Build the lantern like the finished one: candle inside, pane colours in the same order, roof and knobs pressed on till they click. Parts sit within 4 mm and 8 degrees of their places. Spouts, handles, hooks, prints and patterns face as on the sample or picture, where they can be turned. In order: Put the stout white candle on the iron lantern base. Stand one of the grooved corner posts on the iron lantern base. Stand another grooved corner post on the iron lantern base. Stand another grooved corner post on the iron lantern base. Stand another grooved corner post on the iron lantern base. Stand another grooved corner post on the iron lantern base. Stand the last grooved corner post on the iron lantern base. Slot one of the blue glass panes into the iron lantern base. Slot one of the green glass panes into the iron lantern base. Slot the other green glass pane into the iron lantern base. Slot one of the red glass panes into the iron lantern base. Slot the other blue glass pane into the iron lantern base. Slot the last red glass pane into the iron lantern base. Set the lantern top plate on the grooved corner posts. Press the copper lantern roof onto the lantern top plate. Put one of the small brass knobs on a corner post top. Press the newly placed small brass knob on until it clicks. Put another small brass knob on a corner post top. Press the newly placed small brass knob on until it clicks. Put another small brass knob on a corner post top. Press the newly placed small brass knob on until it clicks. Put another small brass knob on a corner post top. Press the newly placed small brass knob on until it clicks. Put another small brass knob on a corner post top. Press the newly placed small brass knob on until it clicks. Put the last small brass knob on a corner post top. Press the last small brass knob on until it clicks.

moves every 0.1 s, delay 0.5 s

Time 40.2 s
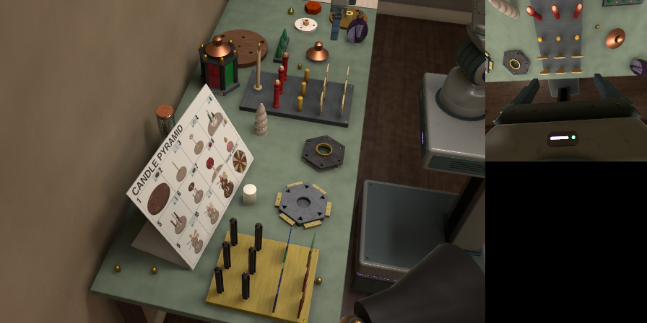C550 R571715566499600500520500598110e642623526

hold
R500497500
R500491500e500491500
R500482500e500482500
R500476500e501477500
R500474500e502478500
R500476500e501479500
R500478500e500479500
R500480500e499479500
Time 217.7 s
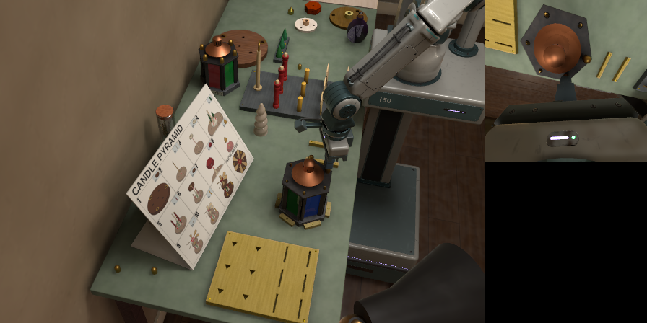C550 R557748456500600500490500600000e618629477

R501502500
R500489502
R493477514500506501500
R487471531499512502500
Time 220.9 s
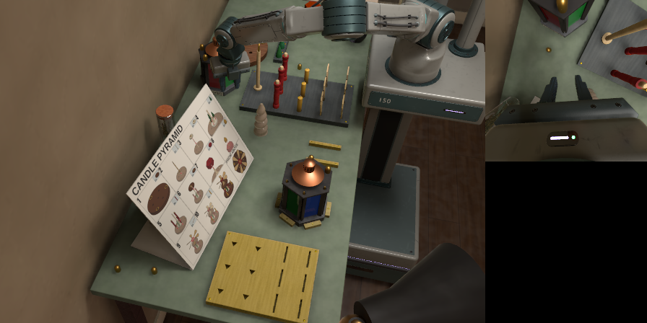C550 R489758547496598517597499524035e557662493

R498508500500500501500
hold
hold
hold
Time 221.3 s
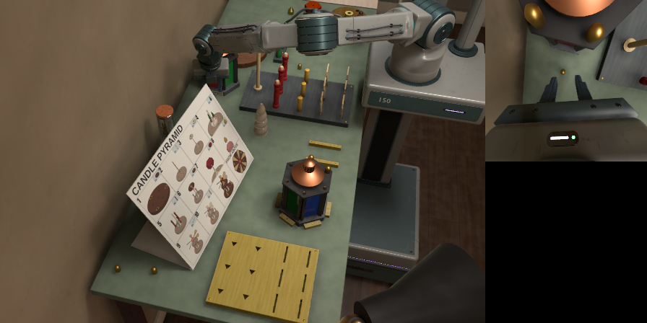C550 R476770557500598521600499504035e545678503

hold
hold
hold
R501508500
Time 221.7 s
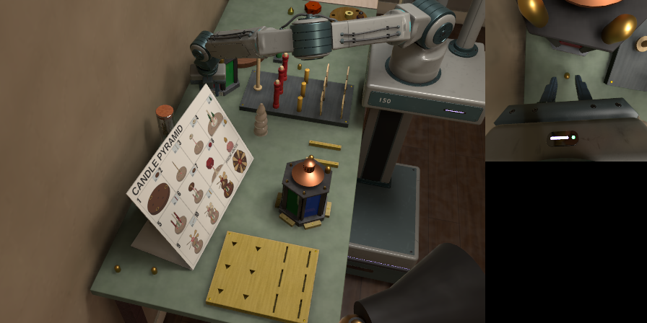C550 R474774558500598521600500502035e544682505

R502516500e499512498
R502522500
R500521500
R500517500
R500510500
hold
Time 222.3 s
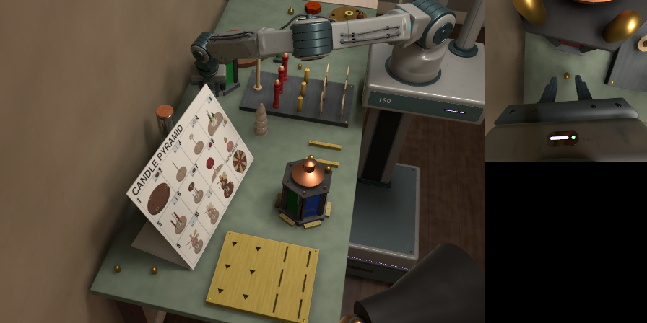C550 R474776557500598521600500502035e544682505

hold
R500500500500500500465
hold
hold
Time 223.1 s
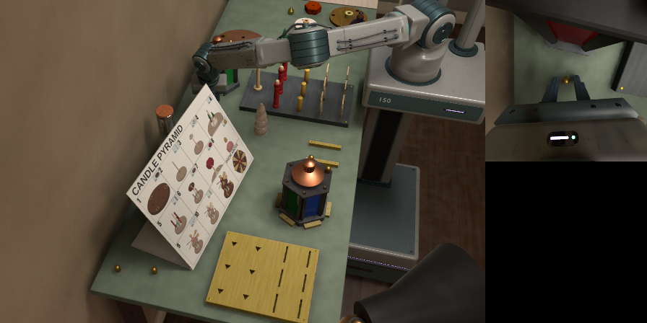C550 R474785557500598521600500502016e543689505

R503472498
R510459492500499500500
R518455485500497500500
R526456477500496500500e526461471
R532462473500495500500e531464468
R535469469500494499500
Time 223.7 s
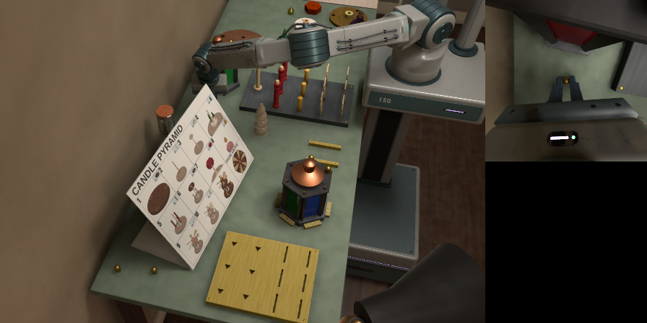C550 R474785557500598521600500502013e543688505

R536473466500493499500
R537476464501493499500
R537479463501494500500
R537482461500493500500
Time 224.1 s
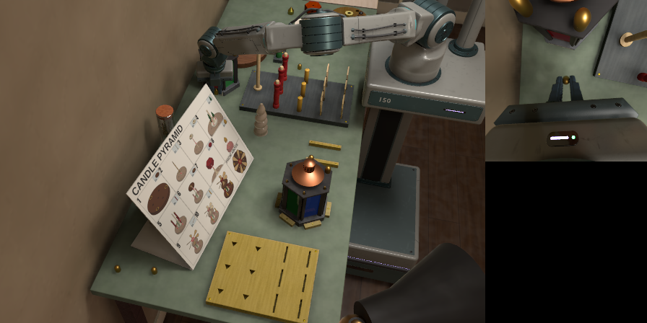C550 R481766552498598521600501506013e550673497

R536483460500493499500e545479478
R535485459500493499500e546483479
R535487457500493500500e546485481
R534487456500493500500
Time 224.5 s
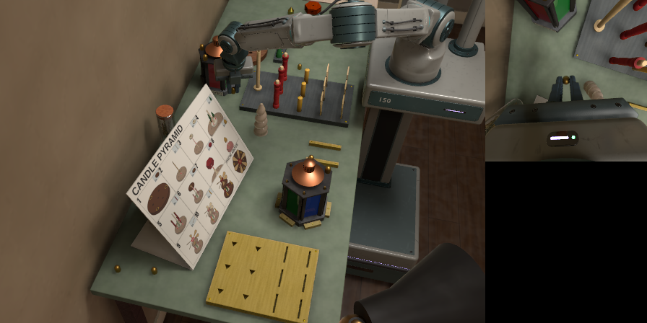C550 R496754538496598520599500515013e565659484

R533488456500493500500
R531489455500493499500
R531490454500493499500
R530490453500493500500
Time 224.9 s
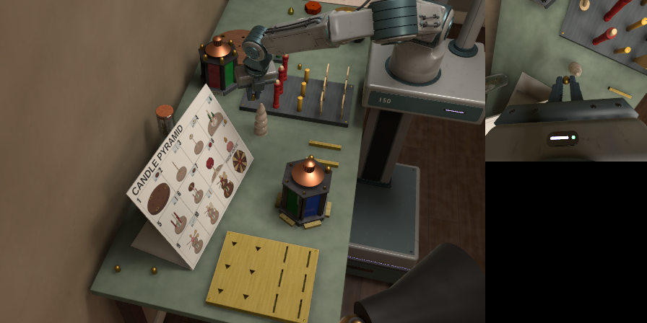C550 R511747521495598520597500525013e584649475

R529490453500493500500
R528490452500493500500e539500494
R526490451500493500500e537502495
R525490450500493500500e533503497
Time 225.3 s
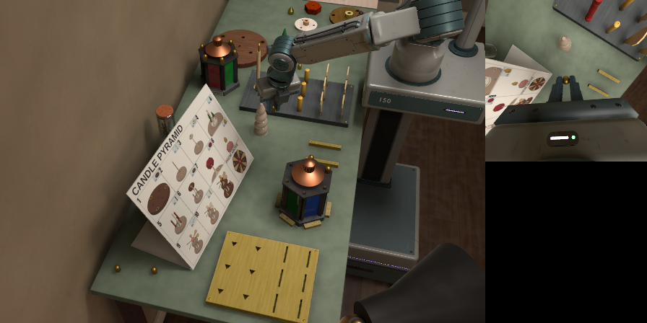C550 R524742503492598520594500535013e603643469

R524490450500493499500e529503498
R523490449500493499500e525504498
R522493449500493500500e521506497
R520502451499493500500e516510494
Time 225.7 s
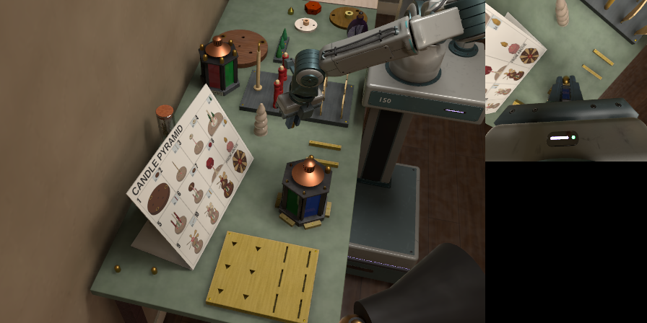C550 R536738483490598519590500544013e620641466

R517513456499493500500
R511525468500495500500
R506532481
R502528492
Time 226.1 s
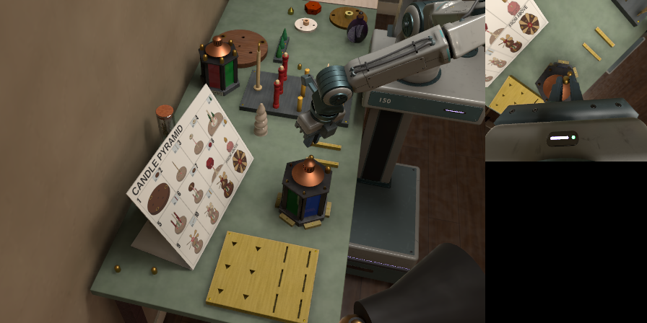C550 R546734462489598518585500553013e633643465

R501518497
R500508500499499500500
R500503501
hold
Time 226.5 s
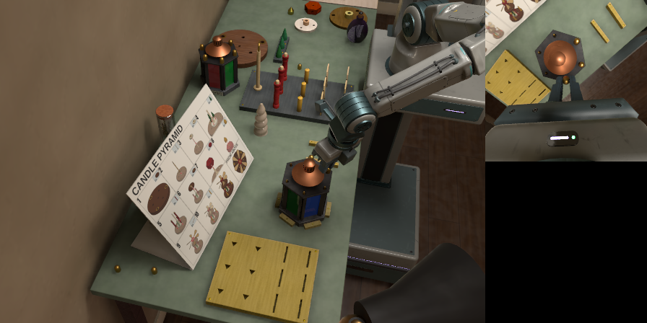C550 R553738444487598517580500561013e638649461

hold
hold
hold
hold
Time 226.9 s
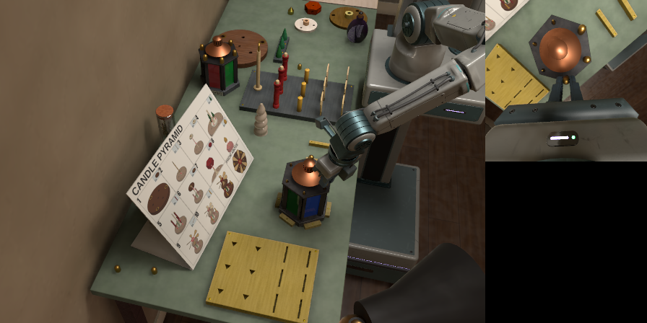C550 R554747442487598517579500561013e637653459

R500501500
R501503500
R501505500
R501506501
R501505501
R500504500
R500504500
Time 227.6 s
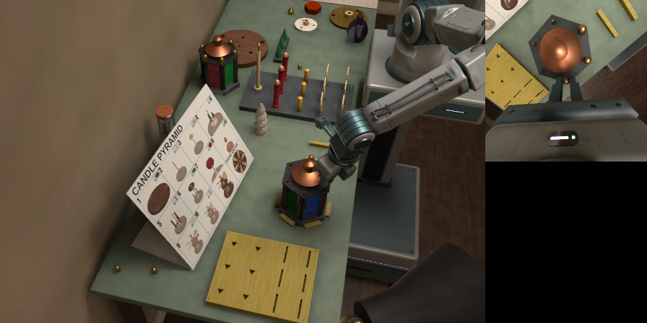C550 R554747442487598516579500562013e637653459

R500504500
R500504500
R500503500
hold
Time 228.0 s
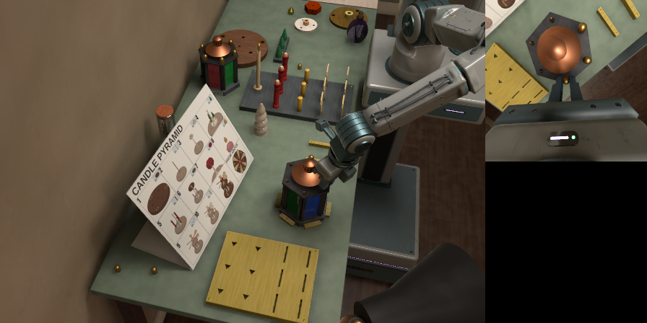C550 R554749442487598516579500561013e637654459

hold
R500500500500500500510
R500500500500500500509
hold
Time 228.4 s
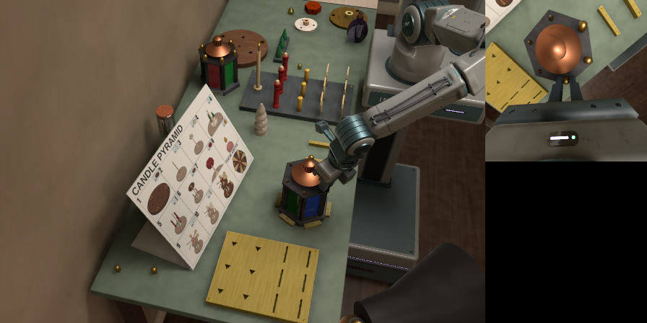C550 R555751442487598516579500562013e637655458

R500497500497500497500
R500493500492500494500
R499489500489500491500
R500489501489500491500e480478512
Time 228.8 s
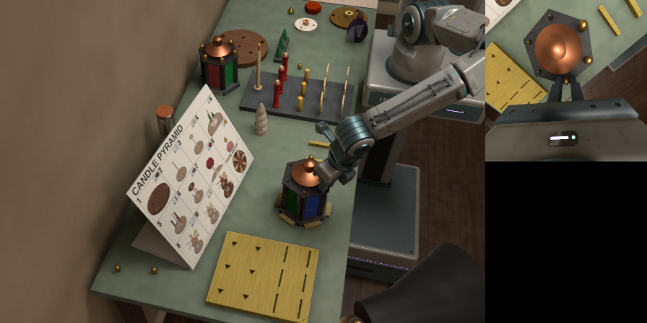C550 R555751442487598516579500562023e637655458

R500492500492500493500
hold
hold
R500500500500500500478
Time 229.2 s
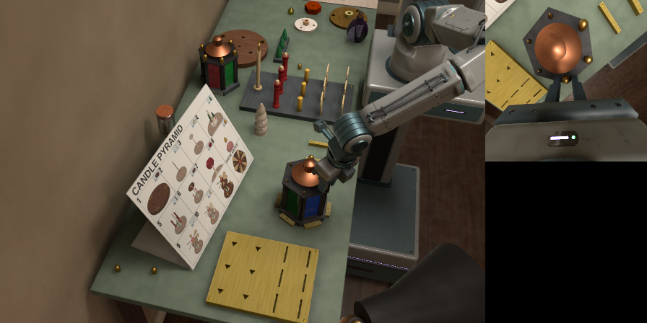C550 R555750442491599511579500562022e634651460

hold
hold
hold
hold
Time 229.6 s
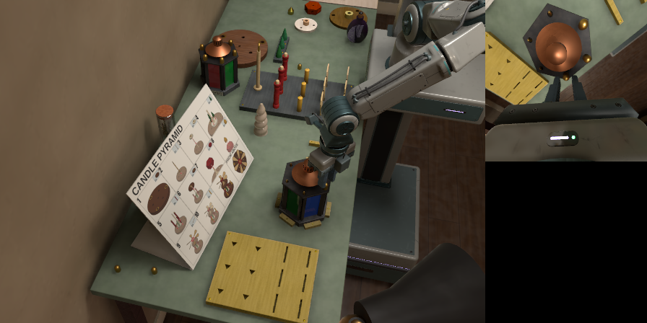C550 R554747442500600500579500562022e628645463

R500501500
R500503500
R500506500
R500507501
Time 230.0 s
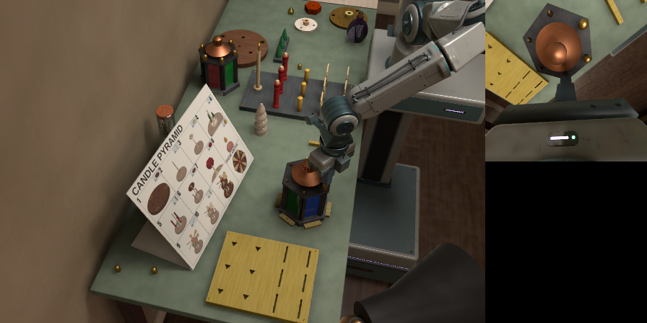C550 R554747442500600500579500562000e628645463

R500508501
R500510500
R501513500
R501515500
R501516500
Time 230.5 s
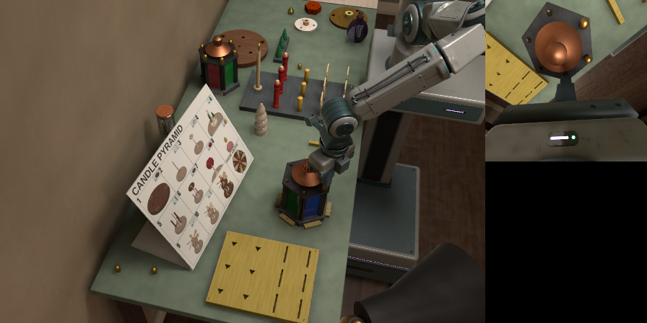C550 R554748442500600500579500562000e628645463

R501516500
hold
hold
R502502500
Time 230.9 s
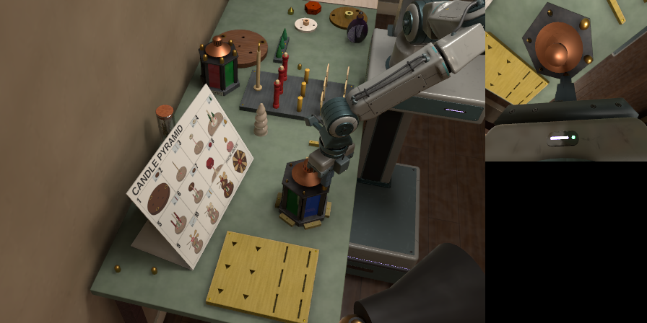C550 R554748442499600499579501561000e627646463

R501487502
R495467508500501500500e504484511
R491454520500502500535
R486463534500503500500
R483478546500503500500
R484490554500504500500
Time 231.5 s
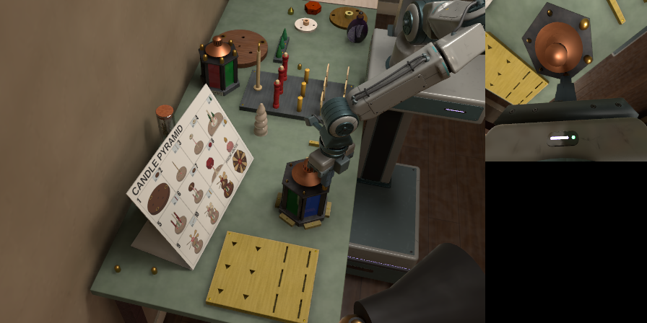C550 R554748442500600500579500562000e627645463

R487496558500504500500e487486514
R491500558501504500500
R493501558501504500500
R495500559500504500500
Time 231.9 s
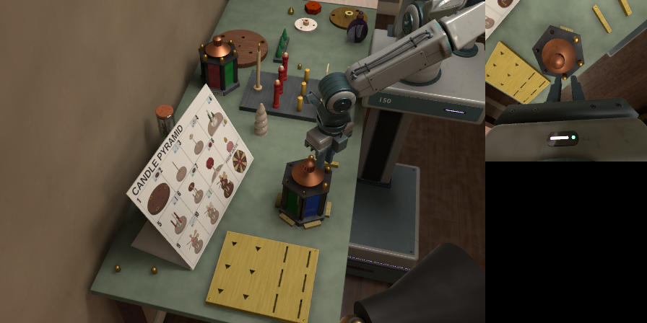C550 R551734449500600500580500560034e628637469

R496500560500504500500
R497500559501503500500e483489516
R498500558501503499500e482490515
R500500559501504499500e481490517
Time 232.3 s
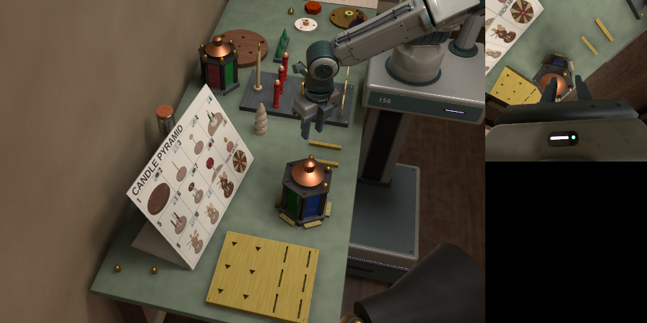C550 R546731473500600500583501555035e623630476

R501500560500504500500e480490520
R502500559500504500500
R502500558500504500500
R502501558501504500500
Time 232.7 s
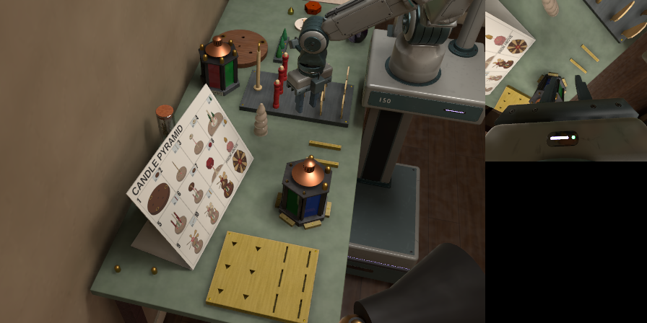C550 R544731497500600500586501551035e616624484

R504501559501504500500
R504502559501504500500
R505504559500504500500e470499525
R505507559500504500500
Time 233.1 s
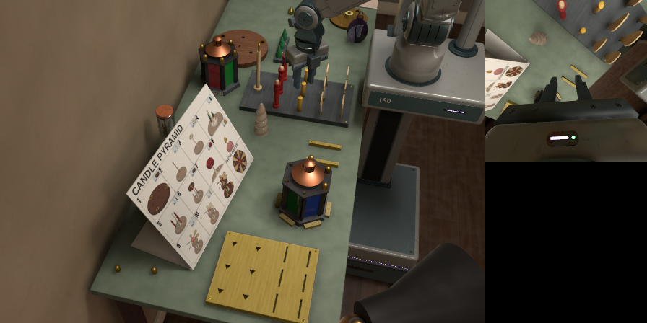C550 R545731522500600499589500546035e608620492

R505510557501504500500
R505513557501504500500
R506516556500504500500
R506520555500504500500e461515536
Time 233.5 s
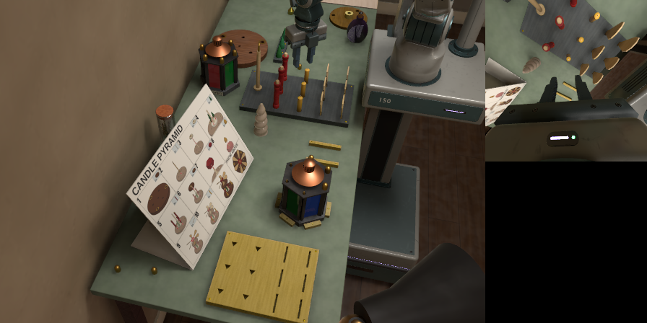C550 R546732546500600500591500541035e598617503

R506524553500503500500e460519537
R506531549501503500500
R506537545501503500500
R505544537500503500500
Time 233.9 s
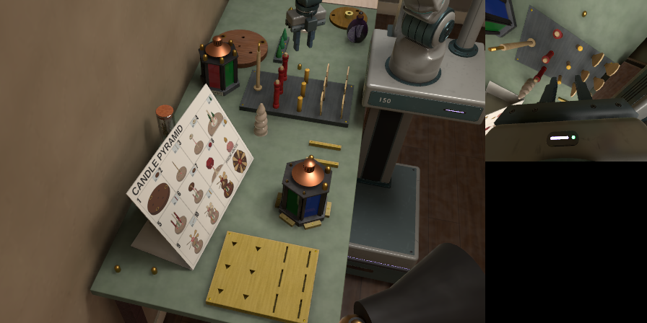C550 R548736570500600500593500536035e584618515

R504548529500502500500
R503547520
R502543512e479529527
R501532505e486522517
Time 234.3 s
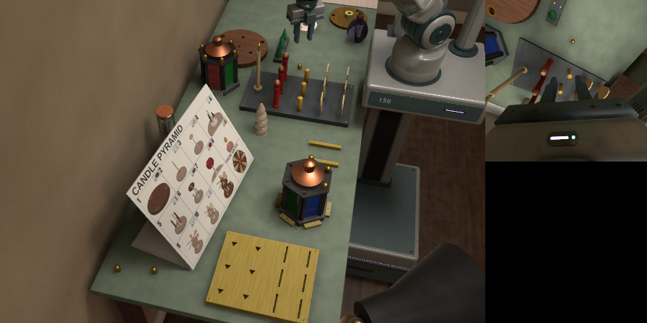C550 R551744590500600499595500532035e567626532

R501520501e492513510
R500508500e497505504
R500502500
R500500499500501500500
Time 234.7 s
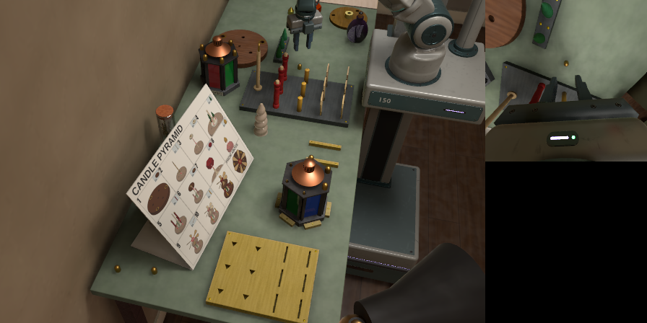C550 R553763604501600500596499528035e555638549

hold
hold
hold
hold
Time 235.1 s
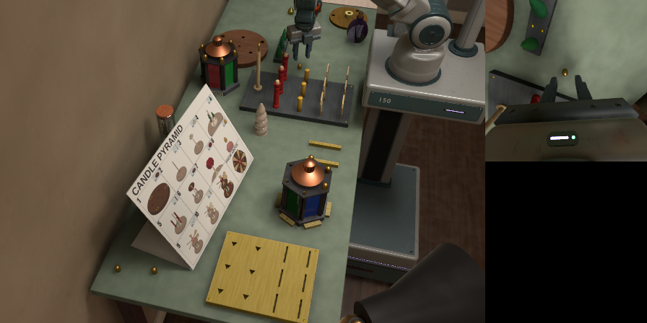C550 R553775606500600500596500528035e550645555

R499508501
R498517501
R498522501
R499521500
R500516500
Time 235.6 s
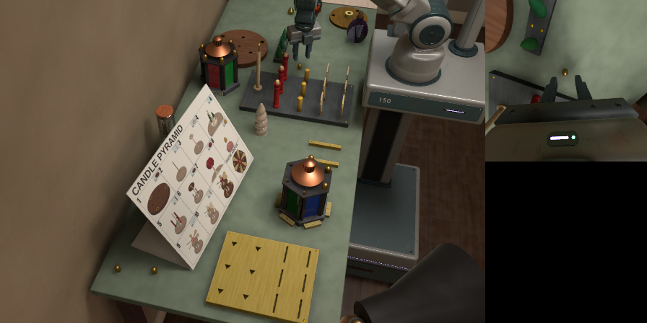C550 R553775606500600500596500527035e550645554

R500510500
R500505500
hold
hold
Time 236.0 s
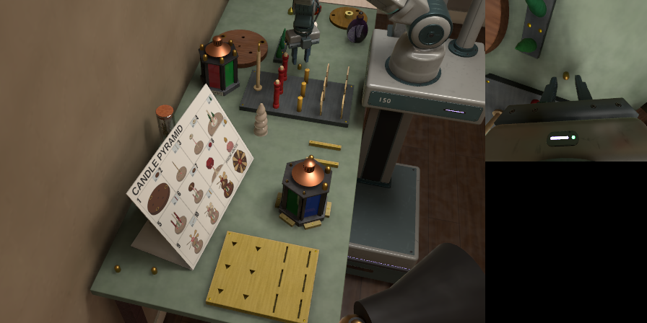C550 R552780606500600500596500527035e548649557

hold
R500499500500499500465
hold
hold
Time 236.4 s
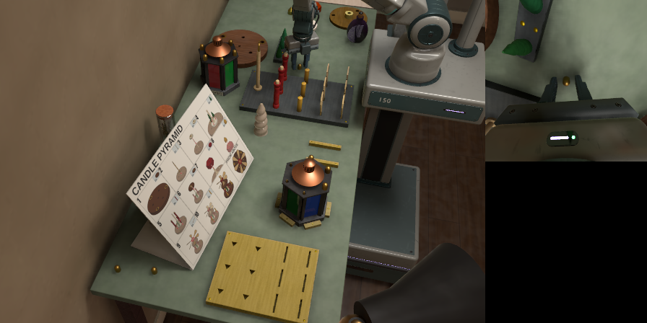C550 R552785606500600500596500527035e547653559

hold
hold
hold
R500487500
R500472499
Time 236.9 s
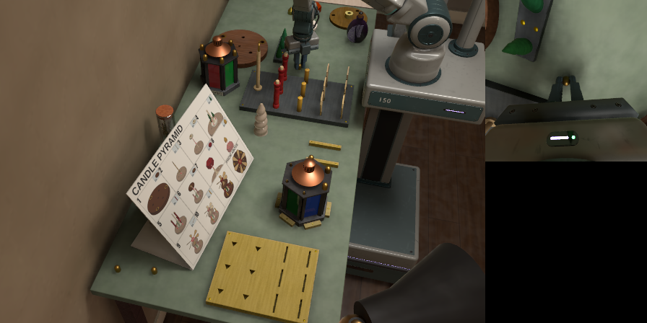C550 R552785606500600500596500528014e547653559

R501457498500499501500
R503450495500498500500
R505449490500495500500
R507455483500492500500
R509467478500489500500e525472474
R510479476500488499500
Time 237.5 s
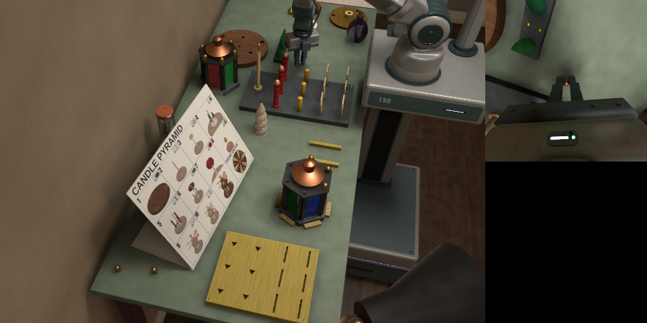C550 R552780606500600500596500528014e549649557

R507488480500491499500
R505493487499494500500
R503497495499497500500
hold
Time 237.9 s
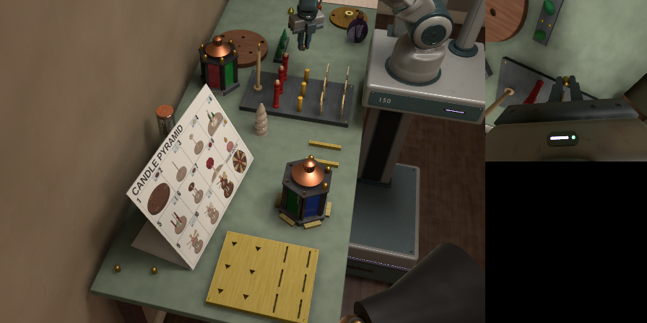C550 R554760602499600500594501535014e559633547

hold
hold
R500500500 B504500500
B512500500
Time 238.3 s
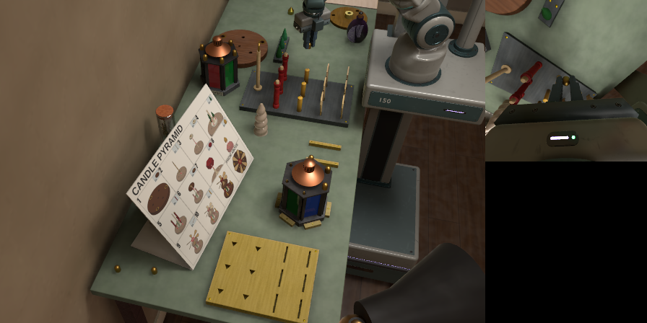C550 R557753594500600500588500547014e566626540

B522500500
B531500500
B539500500
B546500500
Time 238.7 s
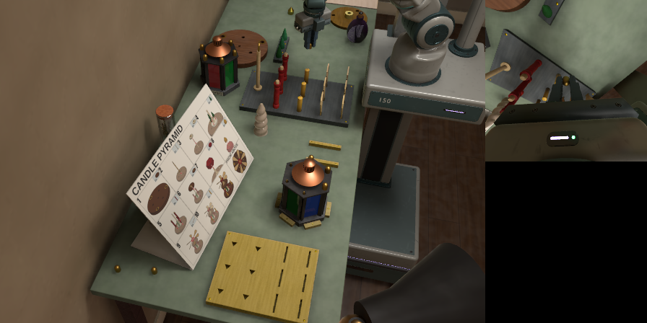C550 R558753594500600500588500548014e566626540

B552500500
B559500500
B564500500
B568500500
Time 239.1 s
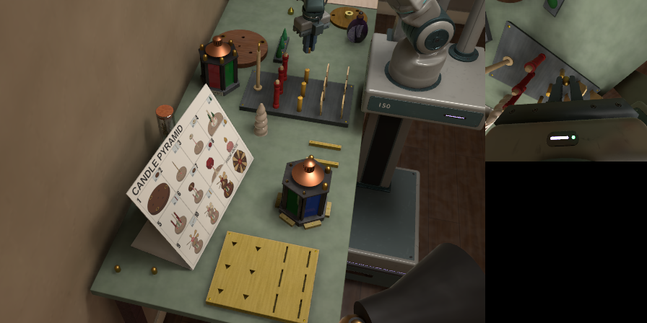C550 R556753586500600500588500548014e564626533

B571500500
B573500500
B574500500
B573500500
